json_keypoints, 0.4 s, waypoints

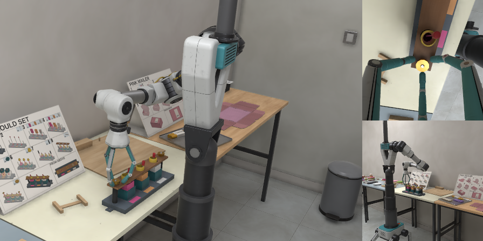R 314 -9 909, 1 0 -100, -90 44 -1, 38, tips 0 -25 200, 22 13 200, -22 12 200. Base. Camera -386 1265 1705, 32 -88 -35, -92 -38 9
{"arm": {"points": [313.4, -8.6, 1029.1, 340.2, -21.6, 909.3, 288.0, 3.7, 908.9], "thumb": [0.0, -25.4, 199.8], "index": [21.8, 12.9, 199.7], "middle": [-22.2, 12.5, 199.8]}, "base": [0.0, 0.0, 0.000]}

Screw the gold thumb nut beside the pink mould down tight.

{"arm": {"points": [313.6, -9.3, 1029.1, 339.3, 6.0, 909.3, 288.9, -23.4, 908.9], "index": [21.9, 13.0, 199.6], "middle": [-22.4, 12.5, 199.7]}, "base": [0.3, -0.8, 0.000]}
